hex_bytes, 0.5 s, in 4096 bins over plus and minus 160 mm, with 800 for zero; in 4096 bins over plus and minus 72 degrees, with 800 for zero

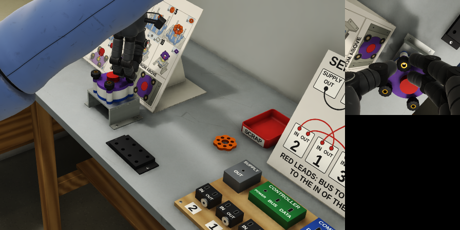R -69 697 1222, 0 100 1, -38 1 -92, 16, tips 0 -20 176, 15 19 178, -15 19 178. Camera 832, 3 56 83, 100 -5 0

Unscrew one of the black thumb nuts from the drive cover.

82080C8027FA7F6D7FE40800800800800800800800800800
